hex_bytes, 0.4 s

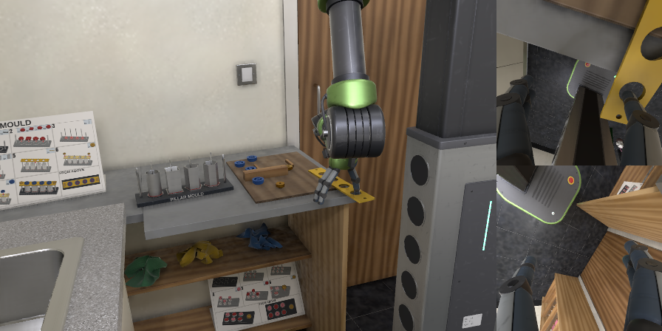R 559 480 1106, -21 95 23, -74 -31 60, 126, tips 0 -75 146, 12 74 147, -12 74 147. L 244 498 1099, -12 99 -6, 88 14 45, 126, tips 0 75 146, 12 -74 146, -12 -74 147. Base. Camera 1384, -2 33 94, 100 6 0

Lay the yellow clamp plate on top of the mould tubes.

80080080080080080000080080080080080080080080080087C8466CF7DF80981B3908007308058008D98068008D9806800800800
